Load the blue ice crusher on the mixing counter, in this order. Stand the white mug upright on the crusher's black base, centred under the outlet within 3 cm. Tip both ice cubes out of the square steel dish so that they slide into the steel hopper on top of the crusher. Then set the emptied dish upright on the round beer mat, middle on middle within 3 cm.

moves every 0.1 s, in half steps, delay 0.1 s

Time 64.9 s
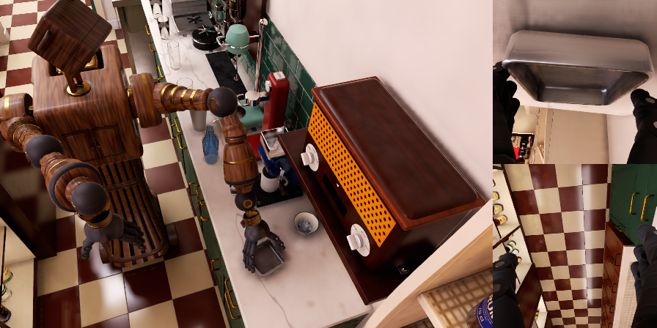C550 R421735369500600500595500532126t500425645i523574647m500574647r477574647e365706428 L532814403535579449583500556126t500575645i523427647m500427647r477426646e490703484

L495452509
L482448527
L469444547
L462440557
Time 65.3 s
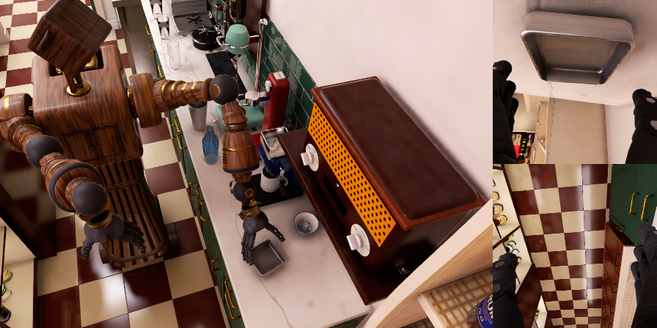C550 R421735369500600500595500532126t500425645i523574647m500574647r477574647e366707428 L529803407535579449583500556126t500576645i523426647m500426647r477426646e491697492

L461440558
L466452548
L475468535
L486484518
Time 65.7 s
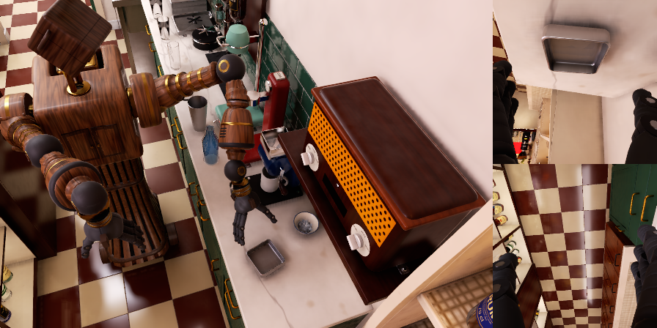C550 R421735370500600500595500532126t500425645i523574647m500574647r477574647e365706428 L521792419535579449583500556126t500576645i523426647m500426647r477426646e496694514

hold
hold
hold
hold
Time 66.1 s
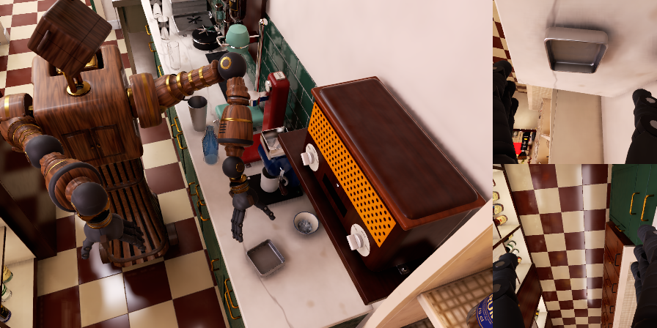C550 R421735369500600500595500532126t500425645i523574647m500574647r477574647e365706428 L520791420535579449583500556126t500576645i523426647m500426647r477426646e497694519

hold
hold
hold
hold
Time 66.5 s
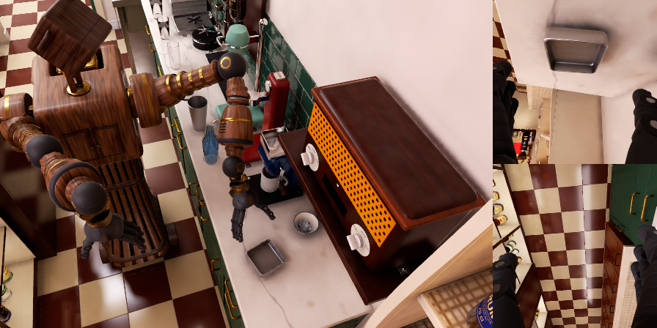C550 R421735369500600500595500532126t500425645i523574647m500574647r477574647e365706428 L521791420535579449583500556126t500576645i523426647m500426647r477426646e497694519

hold
hold
hold
hold
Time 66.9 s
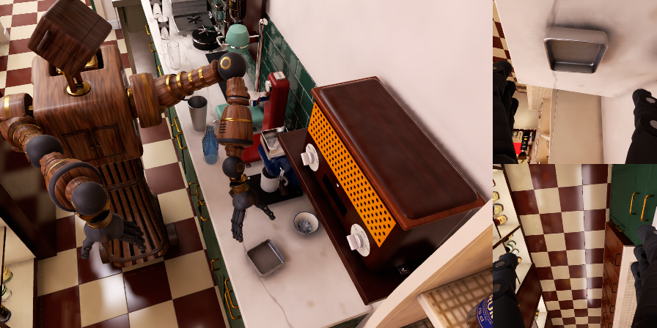C550 R421735369500600500595500532126t500425645i523574647m500574647r477574647e365706428 L521791420535579449583500556126t500576645i523426647m500426647r477426646e497694519

hold
hold
hold
hold
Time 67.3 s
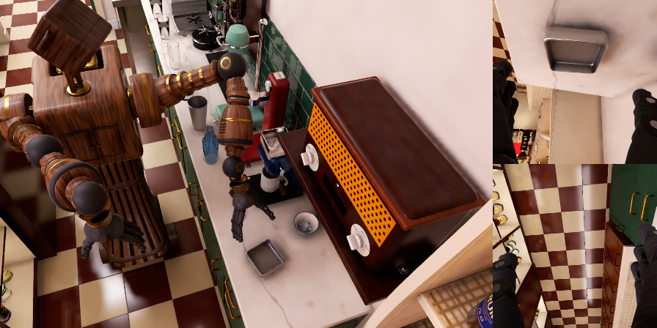C550 R421735369500600500595500532126t500425645i523574647m500574647r477574647e365706428 L521791420535579449583500556126t500576645i523426647m500426647r477426646e497694519

done
